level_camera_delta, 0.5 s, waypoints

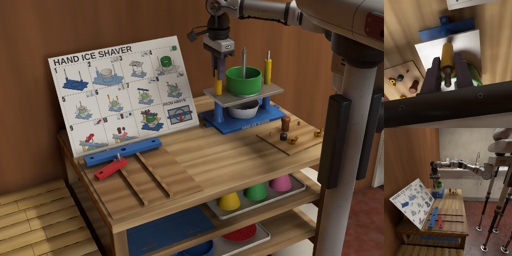R 70 567 1409, 0 100 0, -46 -1 89, 21. Camera 740, -1 47 88, 100 2 0

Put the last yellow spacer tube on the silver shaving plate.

R500508500500500500515
